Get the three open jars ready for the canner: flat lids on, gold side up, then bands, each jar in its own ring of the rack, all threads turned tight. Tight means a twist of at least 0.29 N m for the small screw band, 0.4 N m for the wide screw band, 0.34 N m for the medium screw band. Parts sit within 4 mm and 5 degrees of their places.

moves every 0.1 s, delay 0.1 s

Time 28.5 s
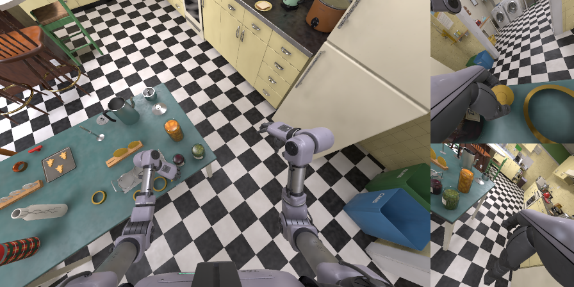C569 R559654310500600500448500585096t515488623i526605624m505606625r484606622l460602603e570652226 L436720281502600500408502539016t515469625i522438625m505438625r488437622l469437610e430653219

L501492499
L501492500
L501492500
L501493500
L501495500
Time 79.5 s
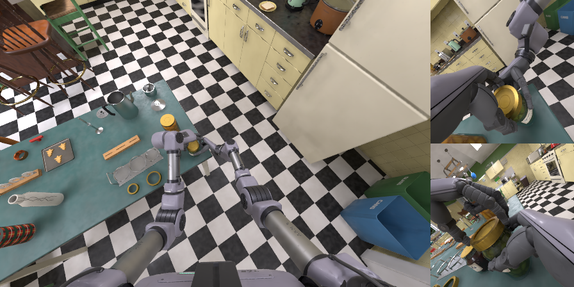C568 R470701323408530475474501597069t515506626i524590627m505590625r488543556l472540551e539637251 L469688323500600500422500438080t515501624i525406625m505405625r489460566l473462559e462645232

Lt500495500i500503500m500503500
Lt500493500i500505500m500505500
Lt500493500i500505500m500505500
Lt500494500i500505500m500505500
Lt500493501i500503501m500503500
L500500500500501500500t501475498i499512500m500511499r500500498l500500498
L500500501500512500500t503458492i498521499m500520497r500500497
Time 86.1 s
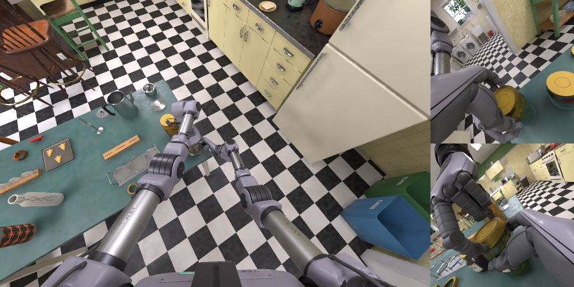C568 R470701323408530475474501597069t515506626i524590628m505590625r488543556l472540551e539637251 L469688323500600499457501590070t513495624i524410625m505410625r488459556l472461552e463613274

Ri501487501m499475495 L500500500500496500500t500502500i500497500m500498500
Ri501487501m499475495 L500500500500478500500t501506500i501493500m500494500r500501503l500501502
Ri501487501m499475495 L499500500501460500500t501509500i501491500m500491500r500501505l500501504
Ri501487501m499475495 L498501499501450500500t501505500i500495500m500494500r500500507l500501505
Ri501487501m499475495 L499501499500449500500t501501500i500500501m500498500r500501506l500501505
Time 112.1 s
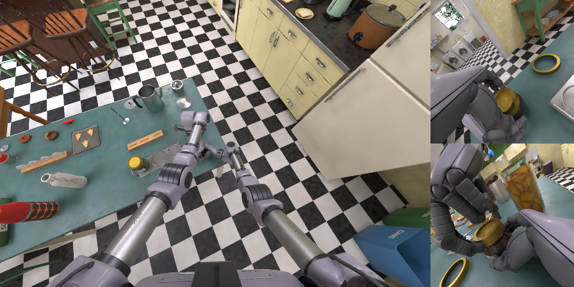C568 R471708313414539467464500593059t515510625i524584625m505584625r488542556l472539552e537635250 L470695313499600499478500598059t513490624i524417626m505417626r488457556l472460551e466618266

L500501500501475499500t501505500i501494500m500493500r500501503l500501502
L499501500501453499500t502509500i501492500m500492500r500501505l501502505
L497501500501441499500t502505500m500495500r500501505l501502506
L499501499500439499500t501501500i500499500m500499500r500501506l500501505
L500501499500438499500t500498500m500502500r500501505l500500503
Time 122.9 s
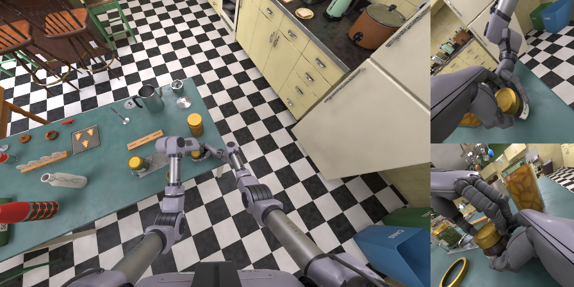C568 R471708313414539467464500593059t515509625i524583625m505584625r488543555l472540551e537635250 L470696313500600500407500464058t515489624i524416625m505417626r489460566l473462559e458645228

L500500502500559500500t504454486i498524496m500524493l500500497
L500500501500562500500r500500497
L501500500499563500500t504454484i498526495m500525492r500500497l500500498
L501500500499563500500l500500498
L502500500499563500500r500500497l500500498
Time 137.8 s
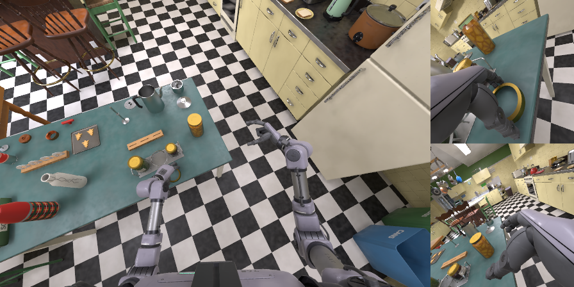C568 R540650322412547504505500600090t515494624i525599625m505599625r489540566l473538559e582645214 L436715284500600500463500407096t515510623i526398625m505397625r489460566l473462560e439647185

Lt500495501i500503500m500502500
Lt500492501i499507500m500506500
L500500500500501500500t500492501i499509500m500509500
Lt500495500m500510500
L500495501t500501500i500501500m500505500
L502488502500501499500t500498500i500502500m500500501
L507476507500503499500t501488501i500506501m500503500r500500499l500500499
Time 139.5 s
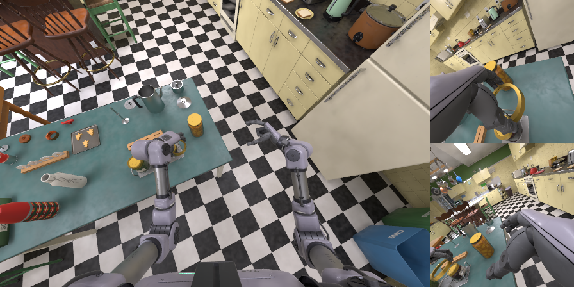C568 R540650322412547504505500600090t515494624i525599625m505599625r489540566l473538559e582645214 L451670315500600501448500414079t514501624i525407625m505407625r488459558l473462553e453647219

L506485515r500499498l500499498
L503493507
L500498502
hold
hold
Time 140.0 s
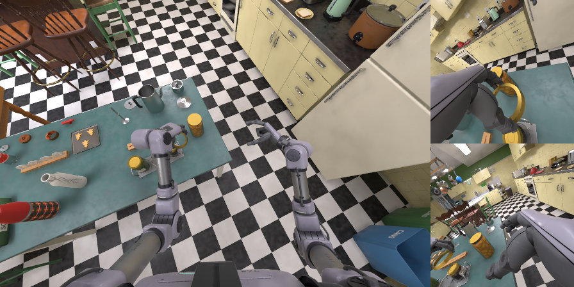C568 R540650322412547504505500600090t515494624i525599625m505599625r489540566l473538559e582645214 L453664320500600500448500415079t514501624i525407625m505407625r488458556l472460551e456645229

hold
B509496500
B523490499
B537483499
B545479499
Lt503476500r500499500l500499500 B547478499
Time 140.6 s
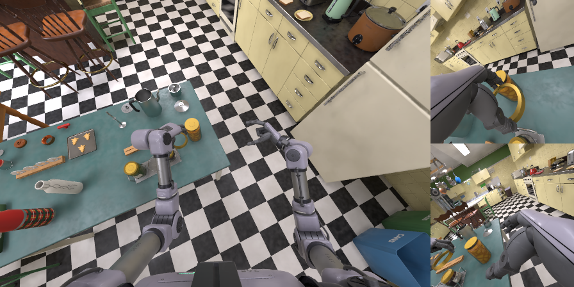C568 R543652328412547505506500600090t515494624i525599625m505599625r489540566l473538559e584647221 L456667327500600500448500415079t514501624i525407625m505407625r488458556l472460551e458647236

B540482498
B527488499
hold
hold
hold
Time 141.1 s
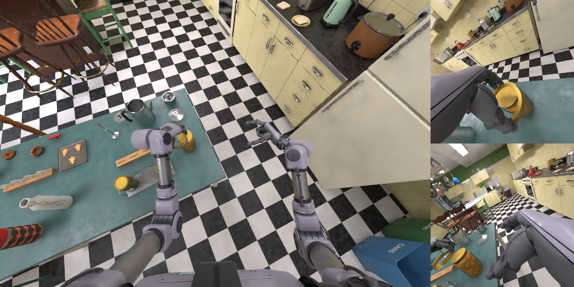C569 R539657320412547504505500600090t515494624i525599625m505599625r489540566l473538559e581651213 L452671319500600500448500415079t515501624i525407625m505407625r488457556l472460551e455651227

hold
R500499501500500500500
hold
hold
hold
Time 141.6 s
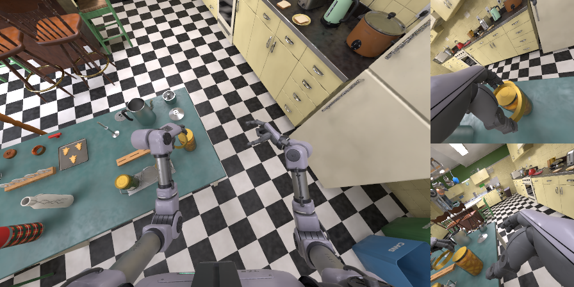C568 R542651325412547504505500600090t515494624i525599625m505599625r489540566l473538559e584645217 L455665323500600500448500415079t515501624i525407625m505407625r488457556l472460551e458645232

R487506506500498502500t500498500i500502500m500502500 L501501507500501499500
R473512512500495503500t500495499i500505499m500505500 L502503514499502498500
R456519518500492505500t500494499i501506499m500507500 L502503521499502497500
R448523521500491506500 L505504522499502496500
R443527522499491507500m500502500 L509507519500501499500
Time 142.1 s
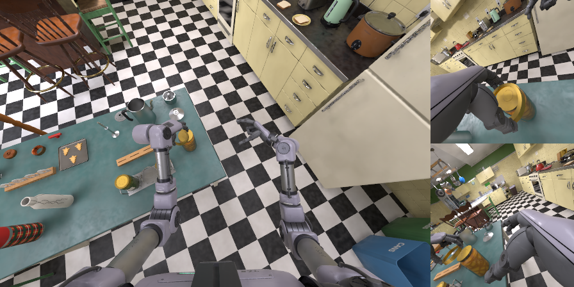C568 R529656330409542497497500600096t515489623i526606624m505605625r489540566l473538559e573647224 L457666330503600499446501416079t515501624i525407625m505407625r488457556l472460551e456644236

R442527522499491506500 L509508514501498503500
R441527520500491505500 L510508508502497504500
R440527518500492504500 L506506505
R441528513499493503500 L502504502
R443530508499494502500
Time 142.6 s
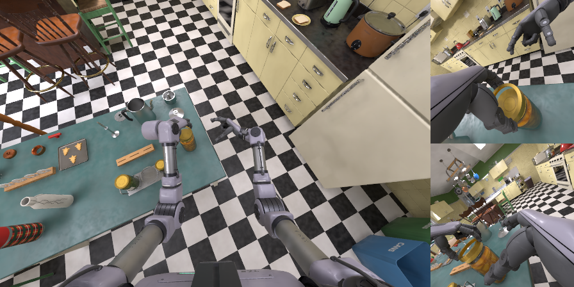C568 R498670340407532482481500598096t515488623i526606624m505606625r489540566l473538559e551643242 L460670335500600500447500415079t515501624i525407625m505407625r488457556l472460551e460642240

R453528502499497501500
R464525498500498500500 Lt501476500
R477519497500499500500
R487512498
R495507498
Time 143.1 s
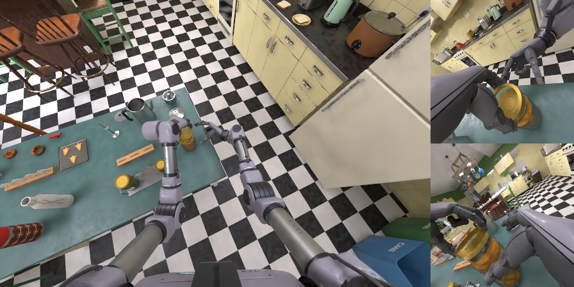C568 R478682340407529476475500597096t515488623i526606624m505606625r489540566l473538559e540634255 L460670335500600500447500415079t515501624i525407625m505407625r488457556l472460551e460642240

hold
hold
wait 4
L499499500
hold
hold
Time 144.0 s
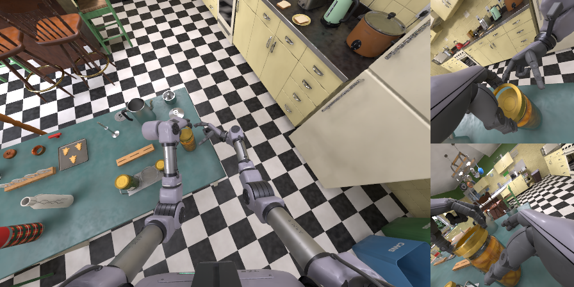C568 R477683339407529476475500597096t515488623i526606624m505606625r489540566l473538559e540634256 L460670335500600500447500415079t515501624i525407625m505407625r488457556l472460551e460642240

hold
R489503498t500501500i500499500 L501505500500498501500
R478506495t500510503i500495502m500495501r500500499l500500499 L501509501500496501500
R470508493t500501500i500498501m500499500r500499500l500500501 L501509500499496500500
R471509492t500499500m500499500r500500501 L501507500
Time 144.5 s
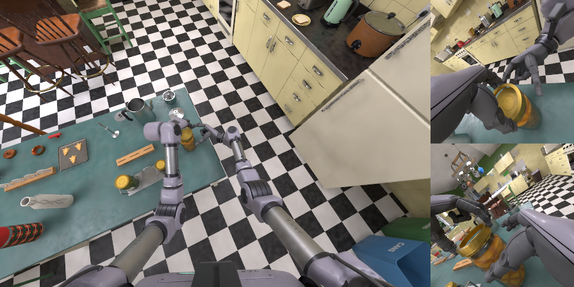C568 R471685338407529476475500597096t515492624i526603625m505604626r489540566l473538559e538633257 L460672335499600500451500413079t515501624i525407625m505407625r488457556l472460551e461642239

R477506494r500500501l500500501 L501506500
R485505496 L501507500
R492503498
R498501500
hold
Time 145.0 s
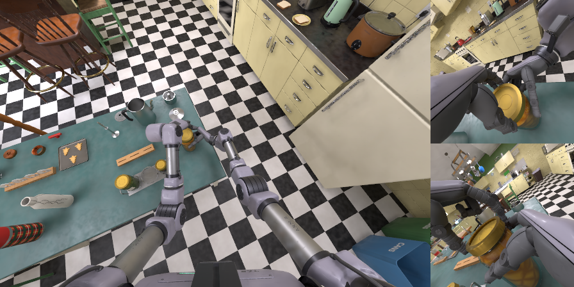C568 R462687336407529476475500597096t515490624i526603625m505604626r489540566l473538560e533629260 L460675335500600500451499413079t515501624i525407625m505407625r488457556l472460551e461642239

hold
Rt500504501i500499500m500499500 Lt502471499i499516500m500514499
Rt500507501i500496500m500496500 L500500500500501500500t503455494i498524499m500521497r500500501
Ri500501500 Lt503450492i498527499m500524496
Rt500499500i500503499m500496500 L500500500500504500500t504449492i498526499
Rt500499500m500496500 L501501501500524501500i498526499r500500499
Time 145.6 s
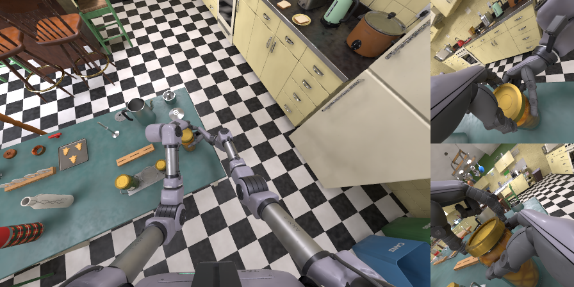C568 R462687336407529476475500597091t515494624i525601626m505601626r489540566l473538560e533629260 L460675335500600500450500413078t514500625i525407625m505407625r488457557l472460551e461642238

Rm500496500 L501501501500546501500i498526499
Rm500496500 L500501501499558500500
Rm500496500 L500501500499560500500
Rt500501501m500500499 L500501500499562500500
Rt501519503i500494502m500492500r500500498l500500498 L501501500499561500500
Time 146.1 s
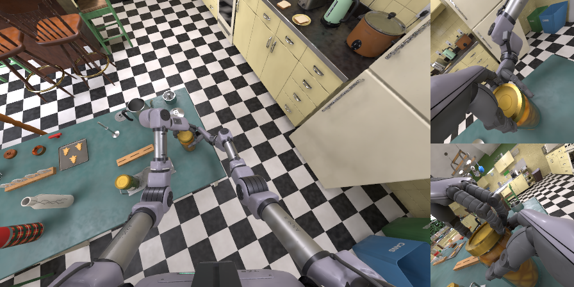C568 R462687336407529477475500597090t515493624i525601626m505596625r489540566l473538560e533629260 L460675335499600501402499480078t514500625i525408625m505408625r488457555l472460551e449636253

Rt501539501i499484503m500482499r500500497 L501501500499561499500
Rt502551496i498477503m500475497r500500497l500500497 L502501499499557500500
Rr500500497 L502500498499538500500
Rr500500497l500500498 L503500498500516500500
Rt503551495i499481502r500500497l500500498
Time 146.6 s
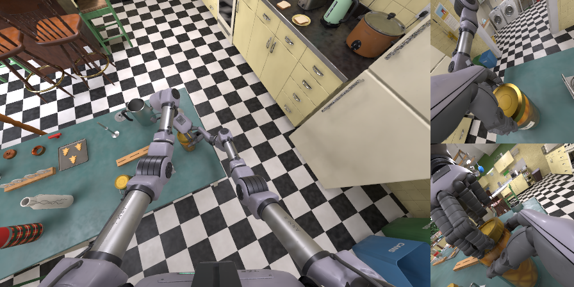C568 R463687336407529476476500597084t514496625i525597627m505593625r489540562l473538557e533629260 L460675335500600500422500563078t515500625i525407625m505408625r488457555l472460551e452615275

Ri499482502r500500497l500500498 L501500500
hold
Rt504551495i499482502r500501497l500501498
Lt502459496i499521500m500519498
Lt500484501i500508501m500507500
Ri499482502r500501499l500501498 L502500500500501500500t500501500i500499500m500500501
Lm500499500
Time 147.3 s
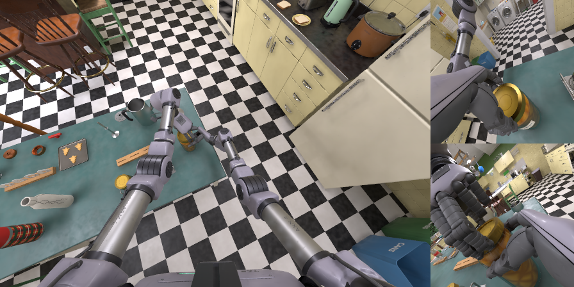C568 R463687336407529476475500597084t514496625i525597627m505593625r488541557l473539553e533629260 L460675335500600500423499563080t515501625i525407625m505407625r488457555l472460551e452614276

Li500499500
Ri499482502r500501499l500501499 Lt499499500i500499500m500499499
L500501500500498500500t499501501i500498500m500497500
L500501501500478500500t499504500i501494500m500494500r500501502l500501502
L499501501500454500500t499504499r500501505l501502505
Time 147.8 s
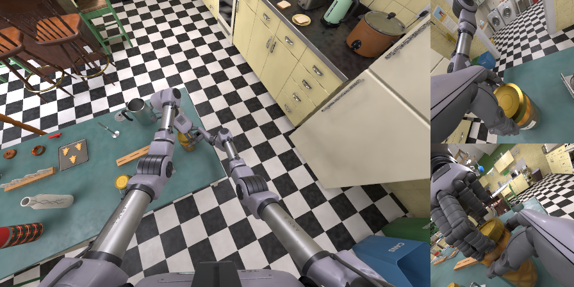C568 R462687336407529476475501597084t514496625i525597627m505593625r488543556l472540551e533629260 L461675335500600501421500561087t515505625i525404625m505404625r488457556l472460551e452614276

L498502499499441500500t500502499i500497500r500501505l501502506
L498501498500438499500t500499500r500501505l500501505
L499500498500437499500i500501500r500501505l500501503
L500500498500436499500r500501504
L501500499501437500500r500501503l500500501
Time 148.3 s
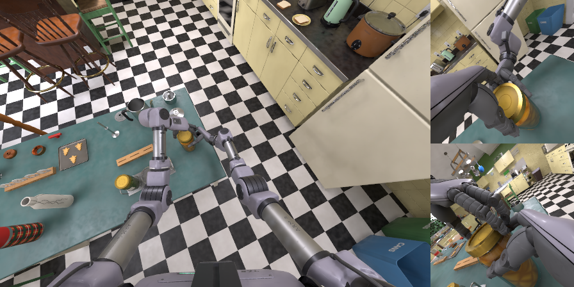C568 R462687336407529476475501597084t514496625i525597627m505593625r488543556l472540551e533629260 L460675335500600499407499462092t515507624i525400625m505400625r489459564l473462558e448635254

L501500499501440500500l500500501
L500500499501459500500
hold
hold
Rt505551495i499482502
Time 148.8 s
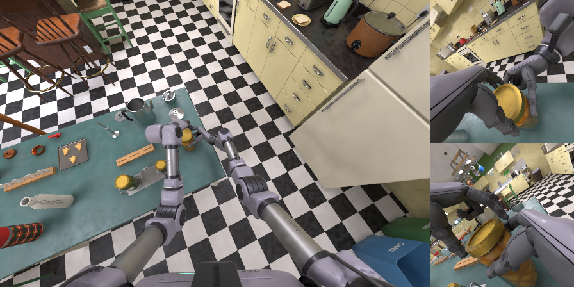C568 R462687336407529476475500597084t514496625i525597627m505593625r488543556l472540551e533629260 L460675335500600500453500412091t515506624i525400625m505400625r489460566l473462559e461642238

L501501499500500500500
hold
L500500499t500497500i500504500m500504500
L498500498t500495500i499506500m500506500
L498500498t500495500i499506500
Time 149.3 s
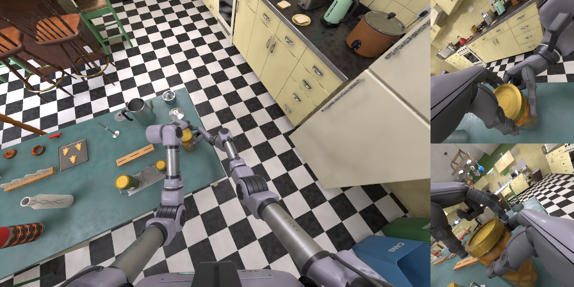C568 R463687336407529476475500597084t514496625i525597627m505593625r488543556l472540551e533629260 L460675335500600500453500412085t515504624i525404625m505404625r489460566l473462559e461642237

Lt500495500i499506500m500505500
Lt500494501i500504501
L499500499500501500500t501475501i499513502m500513500r500500498l500500498
L499500499500512500500t502456496i498522500m500521498r500500497
L499501500499534500500t502450492i498527499m500525496r500500497l500500497
Rt505552495i499483502m499479498 L499501501499552501500i498527499r500500497
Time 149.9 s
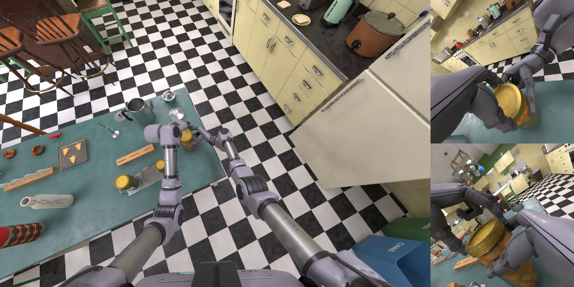C568 R463687336407529476475500597084t515496625i525597627m505593625r488543556l472540551e533629260 L460675334500600500443500418078t515499625i525406626m505406625r489460563l473462558e459643238

L499501501500559500500t503451492i498526499r500500497l500500498
L500501501500561499500i498526499r500500497l500500498
L500501501500563499500m500524497r500499497l500500498
L501501502500562500500
L501501502500559500500i498526499r500499498l500499498
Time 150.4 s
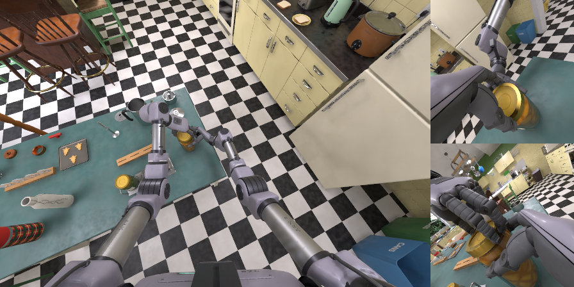C568 R462687336407529477476500597084t515496625i525597627m505593625r488543556l472540551e533629260 L459676335500600500400500510078t515499625i525407626m505406625r488459559l473462554e447631259

L502500501499551500500
L502500500499531500500m500525497r500499498l500499498
hold
L501500500500502500500
L501500500r500499499l500499499
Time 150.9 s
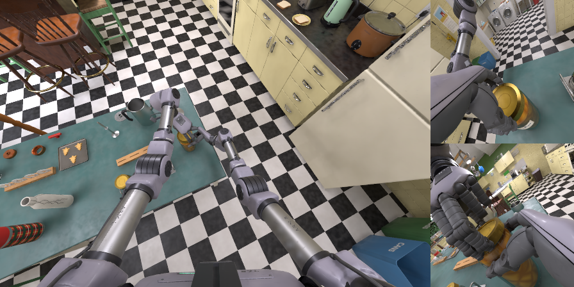C568 R463687336407529476475500597084t515496625i525597627m505593625r488543556l472540551e533629260 L460676335500600500422500563078t515499625i525406625m505406625r488458556l473461552e452614276

Lt502468498i499517501m500517499r500499500
Lt500492500i500504500m500504500r500500501l500500501
Lt500501500i500499500m500499500r500501501l500501501
Ri500484502 Lr500501500
Li500499500m500499500
L500500501500501500500t499500500m500499500
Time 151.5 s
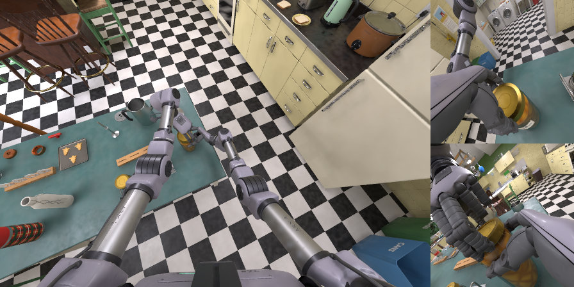C568 R462687336407529476475500597084t515496625i525597627m505593625r488543556l472540551e533629260 L460676335500600500423500563083t516502625i525404625m505404625r488458556l473461552e452614276

L500500501500495500500t499502500i500497500m500496500
L500500501501477500500t499503500i500496500
L500501500501459500500m500498500
L499501499500451500500t500501500m500499500r500501504l500501503
L500500500500450500500t500501500r500502506l500501505
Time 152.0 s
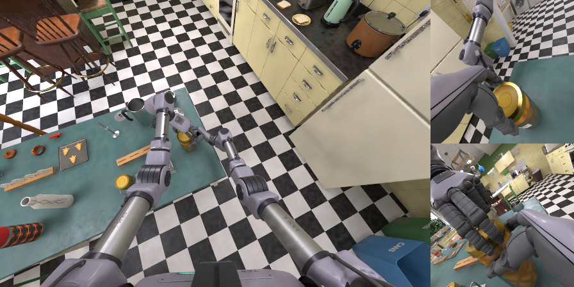C568 R462687336407529476475500597084t515496625i525597627m505593625r488543556l472540551e533629260 L460676335499600500402499521090t515505625i525400625m505400625r488459557l473462553e448627265

Rt504552495i500484502 L499500500500450500500r500502506l500501505
Ri500484502 L500500499500449499500r500500505l500500504
Ri500484502 L500500499500449499500r500500504
Ri500484502 L501500499501450500500
Ri500484502 L501501499501450500500l500500501
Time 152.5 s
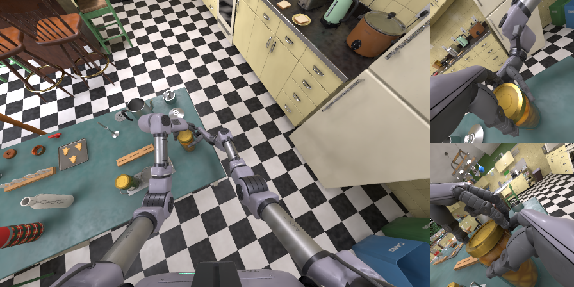C568 R462687336407529476475500597084t515496625i525597627m505593625r488543556l472540551e533629260 L459675335500600500418500443091t514506624i525400625m505400625r489460565l473462559e450639248

Ri500484502m499479497 L500500499500457500500
Ri500484502m499478497 L500500500500475500500
Ri500484502m499478497 L500500501500491501500
Ri500484502m499478497
Ri500484502m499478497
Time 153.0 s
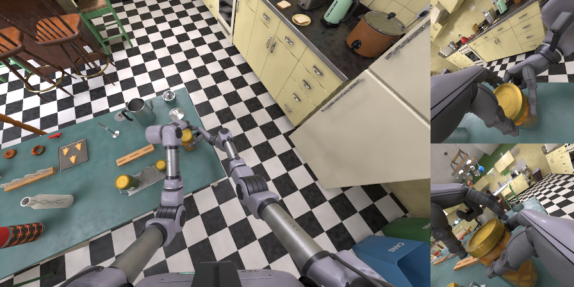C568 R463687336407529476475500597084t514496625i525597627m505593625r488543556l472540551e533629260 L459675335500600500455500411091t514506624i525400625m505400625r489460566l473462560e461643237

Ri500484502m499478497 Lt501498500i500503500m500503500
Ri500484502m499478497 L500500499t501496500i499506500m500505500
Ri500484502m499478497 Lt500496500m500505500
Ri500484502m499478497 L500501499t500496500i499505500m500505500
Ri500484502m499478497 L500501499t500498500i500501500m500505500
Ri500484502m499478497 L500500499500501500500t500489501i499507501m500506500l500500499
Ri500484502m499479497 L500500499500508500500t501469500i499516501m500514499r500499498l500500498
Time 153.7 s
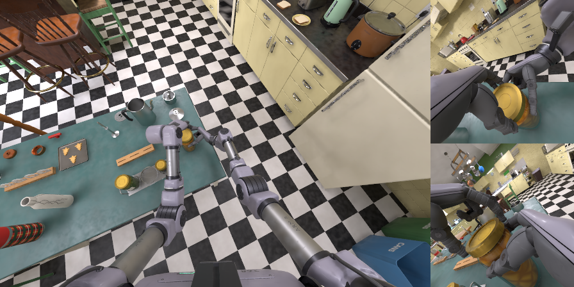C568 R463687336407529476475500597084t514496625i525597627m505593625r488543556l472540551e533629260 L460675335500600500455500411082t515502624i525405625m505406625r489460566l473462559e461643237

Ri500485502m499479497 L500501500500529500500t503452494i498525500m500523497r500500497l500500497
Ri500485502m499478497 L500501500499550500500t503451493i498526500m500524497r500500497
Ri500485502m499478497 L499501500499560500500t504450492i498527499m500525497r500500497l500500498
Ri500485502m499479498 L500501501500562500500r500500497l500500498
Ri500485502m499479498 L500501501500562499500r500500497l500500498
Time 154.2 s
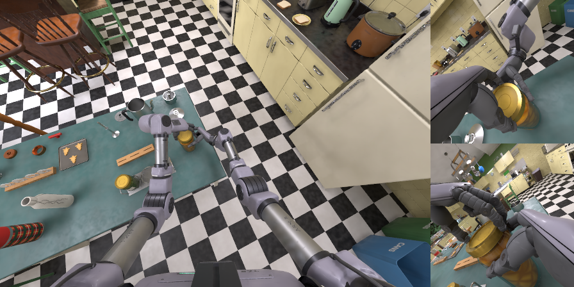C568 R462687336407529476475500597084t515496625i525597627m505593625r488543556l472540551e533629260 L459676335499600500408499461078t514500625i525407625m505407625r489460561l473462556e450639248

Ri500485502m499478497 L501501501499562500500r500499497l500500498
Ri500485502m499478497 L501501501499559500500
Ri500485502m499478497 L502501501499554500500t504451492m500525496r500499498l500499498
Ri500485502m499478497 L501500500499534500500
Ri500485502m499478497 Lr500499498l500499498
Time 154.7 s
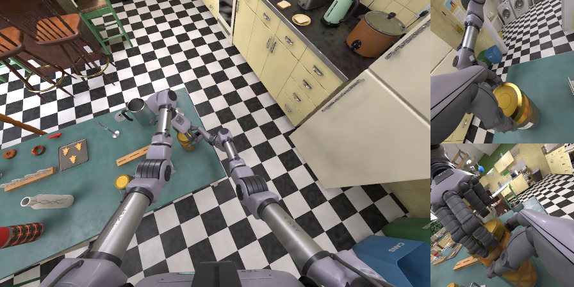C568 R462687336407529477476500597084t515496625i525597627m505593625r488543556l472540551e533629260 L460676335500600500418500558078t515499625i525406625m505407625r488459558l473462553e450618273

Ri500485502m499478497
Ri500485502m499478497 L500500500500500501500
Ri500485502m499478497 L499500500t505451492r500499499l500499499
Ri500485502m499478497
Ri500485502m499478497 Lt503462496i498521500m500519498
Ri500485502m499478497 Lt501487501i499507501m500507500
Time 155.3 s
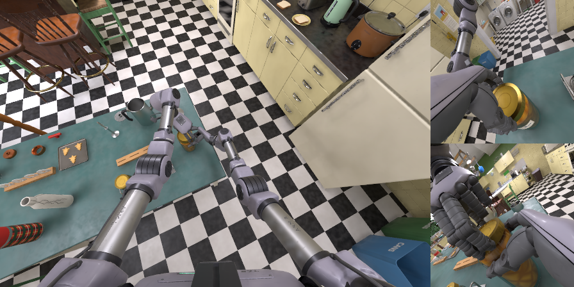C568 R463687336407529476475500597084t515496625i525597627m505593625r488543556l472540551e533629260 L460676335500600500422500562078t515499625i525406625m505407625r488457555l472460551e452614276

Ri500485502m499478497 Lt500501500i500499500m500500501r500501501l500501501
Ri500485502m499478497 L499501500500501500500m500499500
Ri500485502m499478497
Ri500485502m499478497 Lt500500501i500500501m500500499
Ri500485502m499478497 L500500499500497500500t500502500i500498500m500498500
Ri500485502m499478497 L499500500500479500500t500504500i500497500m500496500
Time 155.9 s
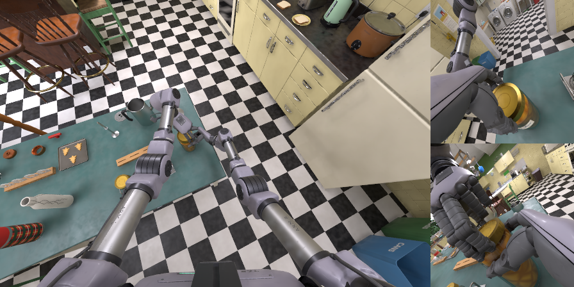C568 R463687336407529476475500597084t514496625i525597627m505594625r488543556l472540551e533629260 L460676335500600500422500563084t515502625i525403625m505404625r488458556l473461552e452614276

Rt505553495i500485502m499478497 L498501500500459500500t500503500
Ri500485502m499478497 L498502498501446500500i500498500r500501502l500500502
Ri500485502m499478497 L500501498501441499500m500499500r500501504l500501504
Ri501485502m499478498 L500500498500438499500r500501505l500501505
Ri501485502m499478498 L500500499500437499500t501501499r500501506l500501505
